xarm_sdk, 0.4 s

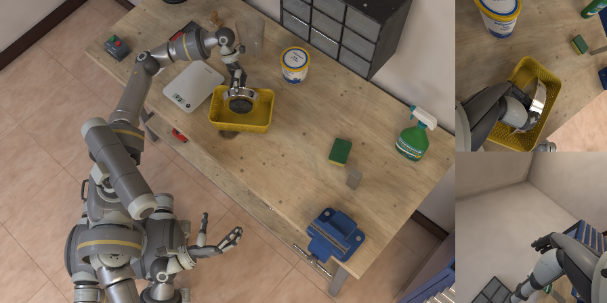R 534 -184 459, 47 87 16, 86 -49 14, 81, tips 13 -10 103, 18 89 104, 3 90 105, -11 90 102, -24 88 86. L 576 410 165, -18 -91 -38, -50 -25 83, 0, tips 15 -33 103, 18 -44 106, 6 -41 102, -10 -38 101, -22 -40 91. Camera 669 -570 1685, -8 43 -90, 99 -3 -11
right.set_servo_cartesian([533.6, -183.7, 458.5, 40.4, -77.9, -159.6])
right.set_gripper_position(850)
right.move_thumb(12.5, -10.3, 103.3)
right.move_index(17.8, 89.0, 104.3)
right.move_middle(3.3, 89.6, 105.3)
right.move_ring(-10.6, 89.9, 102.2)
right.move_little(-23.7, 87.8, 85.8)
left.set_servo_cartesian([575.7, 409.7, 164.6, 114.6, -24.5, -21.7])
left.set_gripper_position(0)
left.move_thumb(14.5, -33.5, 103.5)
left.move_index(18.3, -44.4, 105.8)
left.move_middle(5.7, -41.0, 102.3)
left.move_ring(-9.5, -38.0, 101.4)
left.move_little(-22.1, -39.9, 90.9)

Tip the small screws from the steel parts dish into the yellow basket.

right.set_servo_cartesian([533.2, -184.0, 458.6, 40.4, -77.9, -159.5])
left.set_servo_cartesian([578.0, 423.0, 165.9, 103.7, -25.6, -17.0])
left.move_thumb(11.1, -61.4, 88.0)
left.move_index(15.2, -25.3, 95.2)
left.move_middle(4.2, -33.5, 97.5)
left.move_ring(-8.9, -34.1, 99.5)
left.move_little(-22.5, -40.0, 91.4)
